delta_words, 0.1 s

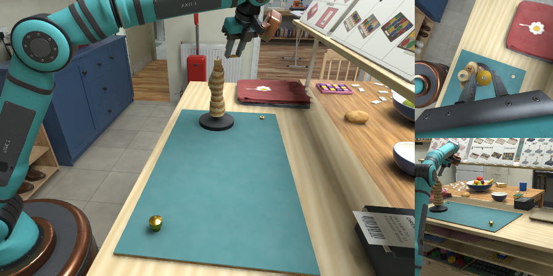R 88 190 868, -19 88 42, 90 -1 43, 33. Camera 461, 0 52 86, 100 0 0

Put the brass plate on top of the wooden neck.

R left 43 up 11 near 7 ccw 7 tipleft 1 close 10
